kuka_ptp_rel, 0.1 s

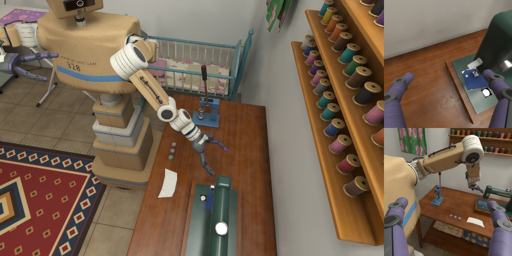R joints 108 44 -88 114 -7 39 -169, 286 15 1252, -29 94 -18, 95 30 5, 126, tips 0 -74 146, 0 74 147. L joints 122 2 140 108 -8 -15 -35, 394 668 966, 27 73 -63, 94 -34 0, 113, tips 0 65 146, 0 -64 147. Torso joints 476. Camera 832 595 1737, -60 -6 -80, -15 99 4

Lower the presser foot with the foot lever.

R: PTP_REL {A1 0.04, A2 -0.04, A3 0.02, A4 -0.02, A5 -0.01, A6 -0.02, A7 0.05}
L: PTP_REL {A1 -0.34, A2 -5.34, A3 -1.18, A4 2.53, A5 1.92, A6 1.10, A7 3.44}
L: GRIP(111.9)
